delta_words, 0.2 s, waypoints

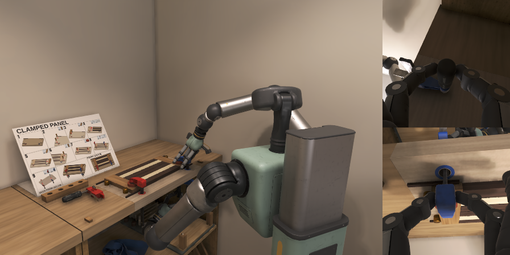R -10 498 1307, -34 91 25, -58 0 -81, 18, tips 0 -19 144, 23 78 146, 0 16 145, -23 89 140. L -62 712 1341, 61 -56 56, -67 0 74, 19, tips 0 19 146, 23 -103 129, 0 -17 147, -23 -102 129. Base. Camera 1413, 0 24 97, 100 -1 0

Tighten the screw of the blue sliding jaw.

R left 1 down 2 away 1 tipaway 0 close 15t500524489i500501499m500466482r500501500 L right 1 ccw 1 close 18t500483492i500506505m500525487r500506505 B500500500
